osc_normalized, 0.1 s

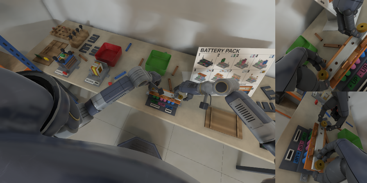R 449 -96 949, -1 -1 -100, 27 96 -1, 30, tips 15 25 125, 24 70 126, 6 69 125, -10 40 64, -22 39 59. L 454 69 951, 0 -1 -100, -94 35 -1, 30, tips 15 -24 125, 24 -69 126, 6 -69 125, -10 -40 65, -22 -40 58. Base. Head 22 62. Camera 93 23 1557, 43 17 -88, 37 -93 0

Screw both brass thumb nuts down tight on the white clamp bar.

[0.001, 0.002, -0.002, 0.003, 0.001, 0.279, 0.39, 0.002, 0.009, 0.000, 0.000, -0.012, 0.000, 0.000, 0.000, 0.000, 0.000, 0.000, 0.000, 0.000, 0.000, 0.000, 0.000, 0.000, 0.000, 0.006, 0.002, 0.282, 0.39, 0.000, -0.009, 0.000, -0.005, 0.006, 0.000, 0.000, 0.000, 0.000, 0.000, 0.000, 0.000, 0.000, 0.000, 0.000, 0.000, 0.000, 0.000, 0.000, 0.000]
